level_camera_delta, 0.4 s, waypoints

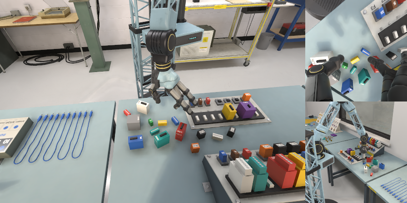R 50 483 515, 10 99 -6, 84 -11 -53, 70, tips 0 -48 176, 30 124 157, 0 46 178, -30 125 157. Camera 585, -2 68 73, 100 3 0

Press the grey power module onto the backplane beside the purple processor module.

R379496456499445498501t500499500i500500500m500500500r500499501
